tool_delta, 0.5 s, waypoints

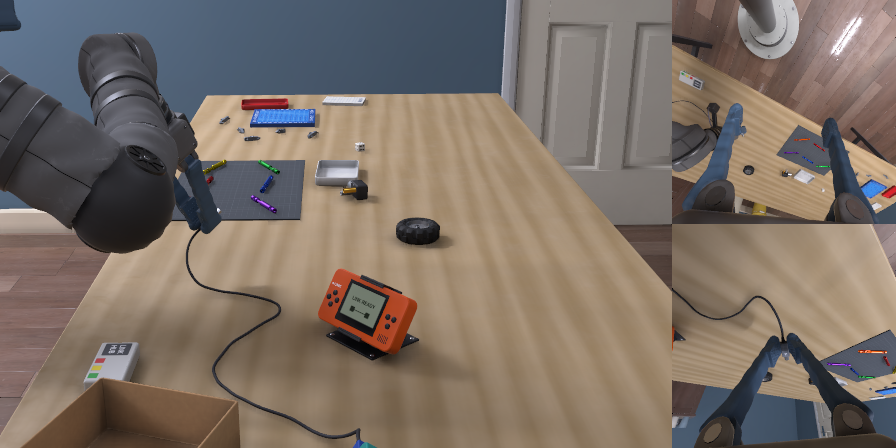R -186 418 1187, 33 90 29, -74 6 67, 10. L -451 148 1251, 0 100 0, -36 0 93, 124. Camera 506, 0 34 94, 100 1 0

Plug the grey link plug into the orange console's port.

R497428512495474578490 L500500500500500500500
